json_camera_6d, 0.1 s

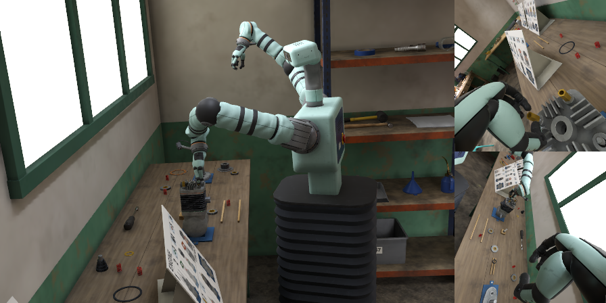R 52 -387 2497, 0 94 33, -61 26 -75, 12, tips 14 22 91, 14 57 92, 6 36 63. L -106 117 1968, 6 96 28, -9 -27 96, 12, tips 14 -22 90, 15 -57 92, 6 -37 62. Base. Camera 886, -7 -96 -28
{"right": {"position": [0.052, -0.387, 2.497], "rotation": [0.791, 0.206, -0.576, -0.612, 0.261, -0.747], "gripper": 0.012, "thumb": [0.014, 0.022, 0.091], "index": [0.014, 0.057, 0.092], "middle": [0.006, 0.036, 0.063]}, "left": {"position": [-0.106, 0.117, 1.968], "rotation": [-0.994, 0.087, -0.072, -0.093, -0.272, 0.958], "gripper": 0.012, "thumb": [0.014, -0.022, 0.090], "index": [0.015, -0.057, 0.092], "middle": [0.006, -0.037, 0.062]}, "base": [0.000, 0.000, 0.000]}

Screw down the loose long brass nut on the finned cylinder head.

{"right": {"position": [0.052, -0.387, 2.497], "rotation": [0.791, 0.206, -0.576, -0.612, 0.261, -0.747], "gripper": 0.012, "thumb": [0.015, 0.021, 0.090], "index": [0.014, 0.057, 0.092], "middle": [0.006, 0.036, 0.062]}, "left": {"position": [-0.106, 0.118, 1.969], "rotation": [-0.847, 0.200, -0.492, -0.527, -0.206, 0.824], "gripper": 0.013, "thumb": [0.015, -0.022, 0.091], "index": [0.015, -0.057, 0.092], "middle": [0.006, -0.037, 0.062]}, "base": [0.000, 0.000, 0.000]}
